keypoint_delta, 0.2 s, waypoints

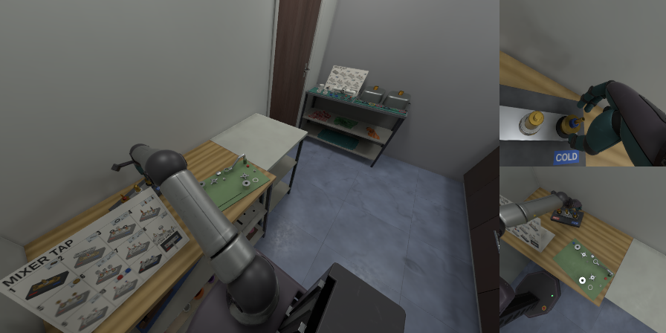R -543 648 626, -3 100 0, -70 -2 71, 45, tips 15 16 125, 24 76 125, 6 77 125, -10 40 66, -21 39 60. Base. Camera 756, 0 68 73, 100 0 0

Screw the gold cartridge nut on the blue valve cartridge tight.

R498516499503499507505501497t500502500i500500500m500498500r500500501l500499500 B500500500
